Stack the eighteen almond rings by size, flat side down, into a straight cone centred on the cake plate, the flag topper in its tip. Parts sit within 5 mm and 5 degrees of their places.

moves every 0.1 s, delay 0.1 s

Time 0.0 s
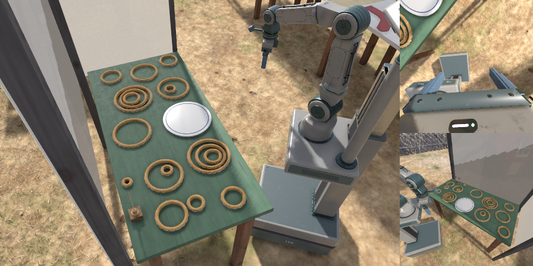C549 R577730568500600500527500596110e630644503

hold
R500498500
R500492500e500492500
R500484500e500483500
R500477500e500477500
R500472500e501477499
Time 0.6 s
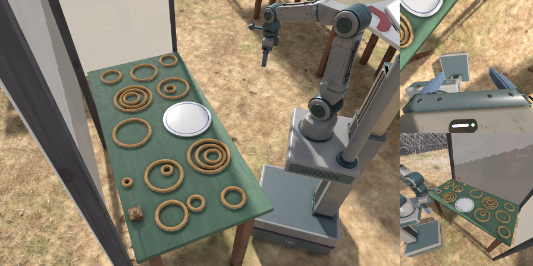C549 R577725568500600500527500596110e630638503

R500472500e501478499
R500476500e501478499
R500480500e500478500
R500479500e500478500
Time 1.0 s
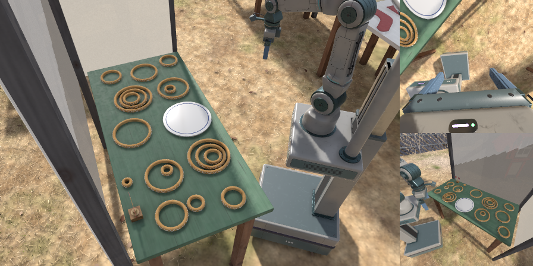C549 R577715568500600500527500596110e631629503

R500479500e500478500
R500478500e500478500
R500480500e499478501
R500484500e499478501
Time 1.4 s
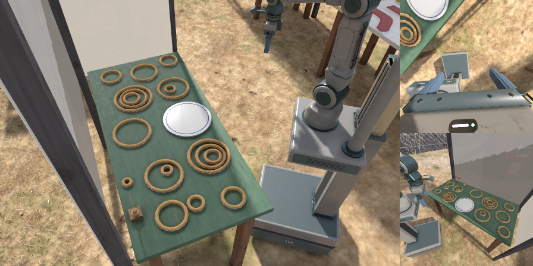C549 R577706568500600500527500596110e631620503

R500492500e499486502
Re499494501
R500500500
hold
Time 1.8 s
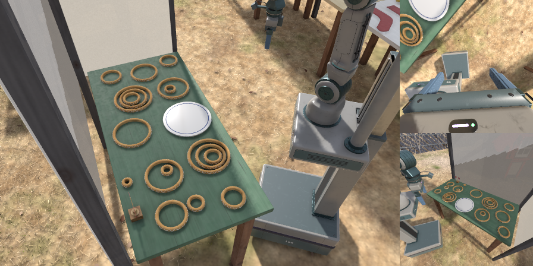C549 R577703568500600500527500596110e630616503

hold
hold
B501500499
B503500494
B507500485
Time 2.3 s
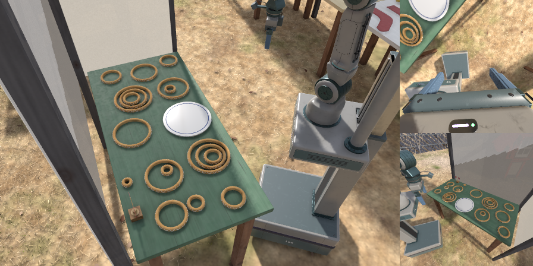C549 R577703568500600500528500596110e630616503

B511500473
B516499463
R500500501 B520499455
B524499448
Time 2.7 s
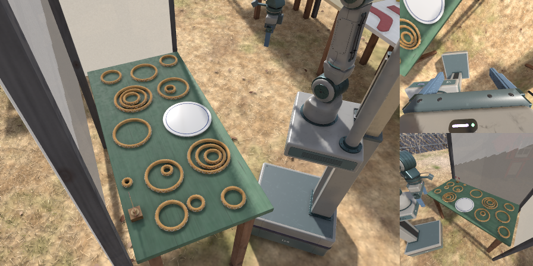C549 R579703575500600500535500594110e625616507

B528499442
B531498434
R500500501 B533498427
B535497422
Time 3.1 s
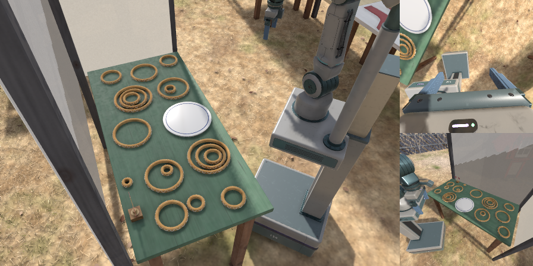C549 R583703589500600500550500586110e617616515

B538497419
B540497415
B540497414
B540497412
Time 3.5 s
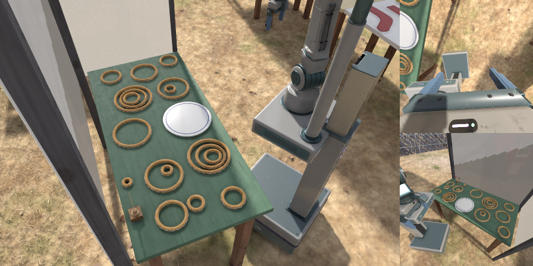C549 R592703608500600500569500572110e608616528

B540496412
B540496413
B540497416
B538497422
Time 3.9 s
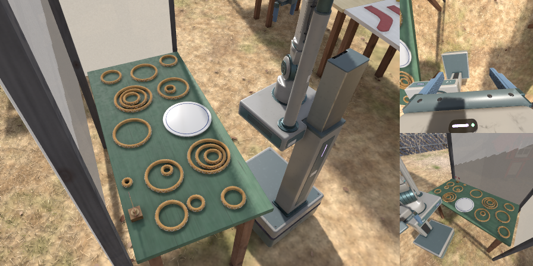C549 R607703625500600500585500553110e603616544

B536497425
B533497428
B530498436
B527498443
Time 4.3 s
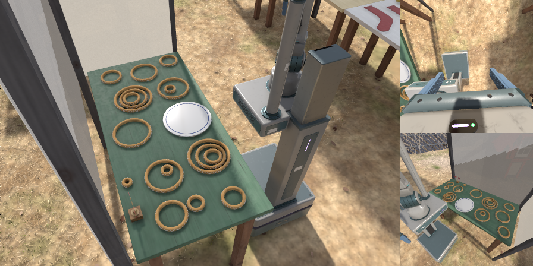C549 R623703636500600500594500534110e601616557

B524498450
B520499457
B515499467
R499499499 B511499476
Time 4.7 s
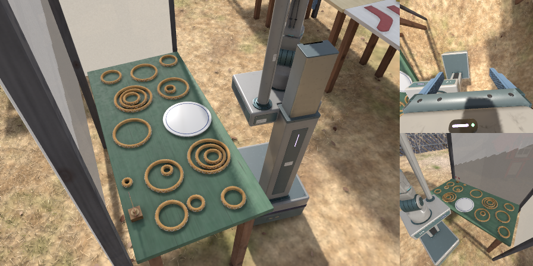C549 R634703642500600500598500521110e601616566

B507499484
R499500500
B502499502
B503499510
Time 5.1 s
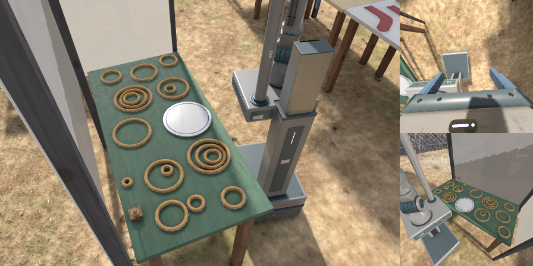C549 R636703643500600500599500517110e601616567

B505499519
B507499529
R499500500 B509500537
B511500544
